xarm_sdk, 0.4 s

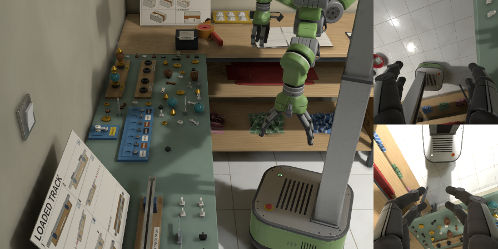R 306 -87 210, 0 0 -100, 0 100 0, 39, tips 18 -27 146, 18 28 147, -18 28 147, -18 -28 147. L 53 565 210, 0 0 -100, 100 7 0, 126, tips 18 74 147, 18 -74 147, -18 -74 147, -18 74 147. Base. Camera -96 1747 1016, 31 -77 -56, -93 -37 -1
right.set_servo_cartesian([305.7, -86.8, 209.7, 180.0, 0.1, 180.0])
right.set_gripper_position(264)
right.move_thumb(18.4, -27.4, 146.3)
right.move_index(18.4, 27.8, 146.5)
right.move_middle(-18.4, 27.8, 146.5)
right.move_ring(-18.4, -27.8, 146.5)
left.set_servo_cartesian([53.2, 565.1, 209.8, 179.8, 0.0, 93.8])
left.set_gripper_position(850)
left.move_thumb(18.4, 74.0, 146.6)
left.move_index(18.4, -74.1, 146.5)
left.move_middle(-18.4, -74.1, 146.5)
left.move_ring(-18.4, 74.1, 146.5)
base.move(0.0, 0.0, 0.0)

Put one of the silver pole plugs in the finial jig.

right.set_servo_cartesian([302.7, -86.6, 210.6, 180.0, 0.3, 180.0])
right.set_gripper_position(267)
right.move_thumb(18.4, -27.7, 146.3)
right.move_index(18.4, 28.4, 146.6)
right.move_middle(-18.4, 28.4, 146.6)
right.move_ring(-18.4, -28.4, 146.6)
left.set_servo_cartesian([50.3, 565.2, 209.9, 179.7, 0.0, 93.8])
base.move(14.3, -1.1, 1.0)
